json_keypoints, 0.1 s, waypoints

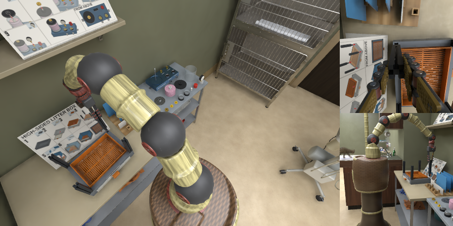R 716 13 276, 0 0 -100, -100 -4 0, 25. Base. Camera 28 137 1075, 37 -44 -82, -76 -65 1
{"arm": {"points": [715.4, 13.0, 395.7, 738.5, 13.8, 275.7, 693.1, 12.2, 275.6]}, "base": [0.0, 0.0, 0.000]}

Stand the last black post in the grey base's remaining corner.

{"arm": {"points": [717.3, 9.1, 379.1, 727.9, 9.5, 259.1, 707.3, 8.9, 259.1]}, "base": [0.3, -0.6, 0.000]}
